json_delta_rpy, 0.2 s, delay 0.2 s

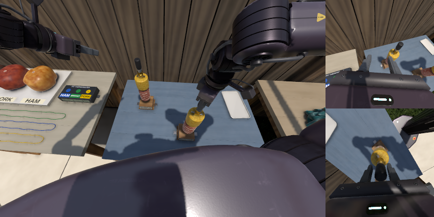R 323 -215 372, 0 0 -100, -66 75 0, 42. L 577 191 491, 60 -46 -65, -61 -80 0, 48. Base. Camera 122 -13 740, 50 -10 -86, -19 -98 0

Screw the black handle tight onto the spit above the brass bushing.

{"right": {"position": {"x": 0.0, "y": -0.2, "z": 0.5}, "rotation": {"roll": 0.0, "pitch": 0.1, "yaw": 22.0}}}
